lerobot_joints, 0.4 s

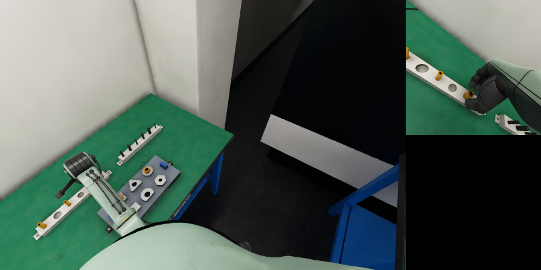R joints -24 20 94 4 -77 -7, 634 282 62, -1 0 -100, 86 52 -1, 33, tips 20 30 149, 30 82 150, 8 82 150, -13 48 80. Torso joints 664. Base. Camera 100 -31 819, 58 -26 -77, -41 -91 0
{"j1.pos": -23.8, "j2.pos": 20.0, "j3.pos": 93.7, "j4.pos": 4.5, "j5.pos": -77.3, "j6.pos": -6.8, "grip.pos": 29, "thumb_x.pos": 20.0, "thumb_y.pos": 30.0, "thumb_z.pos": 148.6, "index_x.pos": 30.4, "index_y.pos": 81.9, "index_z.pos": 149.8, "middle_x.pos": 8.5, "middle_y.pos": 82.1, "middle_z.pos": 149.8, "ring_x.pos": -13.4, "ring_y.pos": 48.3, "ring_z.pos": 79.7, "t1.pos": 664.2, "forward.pos": 0.0, "left.pos": 0.0, "turn_left.pos": 0.0}

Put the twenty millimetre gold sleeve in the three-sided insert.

{"j1.pos": -23.7, "j2.pos": 19.5, "j3.pos": 93.0, "j4.pos": 4.6, "j5.pos": -75.8, "j6.pos": -6.9, "grip.pos": 28, "thumb_x.pos": 19.5, "thumb_y.pos": 31.0, "thumb_z.pos": 148.6, "index_x.pos": 30.3, "index_y.pos": 81.8, "index_z.pos": 149.8, "middle_x.pos": 8.5, "middle_y.pos": 81.2, "middle_z.pos": 149.7, "ring_x.pos": -13.4, "ring_y.pos": 48.4, "ring_z.pos": 79.1, "t1.pos": 664.2, "forward.pos": 0.3, "left.pos": 0.0, "turn_left.pos": 0.0}
